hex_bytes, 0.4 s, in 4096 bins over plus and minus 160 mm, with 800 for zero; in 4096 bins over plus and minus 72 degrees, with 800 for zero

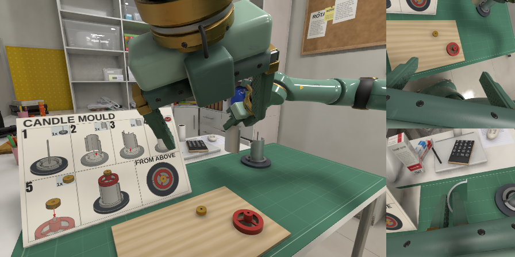R 124 150 640, -42 64 65, 84 -1 55, 9. L 26 52 233, 21 77 60, 95 -31 6, 110. Camera 1105, 0 24 97, 100 0 0

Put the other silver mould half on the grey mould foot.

86DA3B94169A7F292BFFF800800800800800800000
